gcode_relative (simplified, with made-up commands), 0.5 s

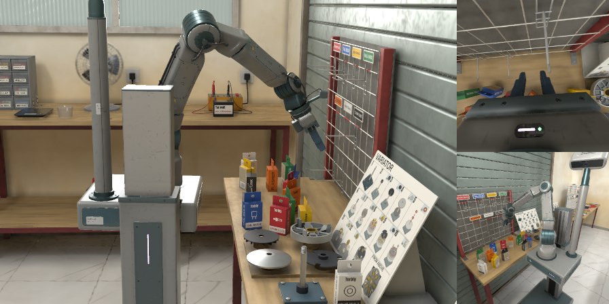R 102 -513 234, 5 -51 -86, -100 -8 0, 30. Base. Camera -1767 -249 674, 97 2 -24, 2 -100 1

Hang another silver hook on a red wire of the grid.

G91 G1 X80.6 Y-15.9 Z-61.5 A0.4 B0.2 C0.0 S29.6
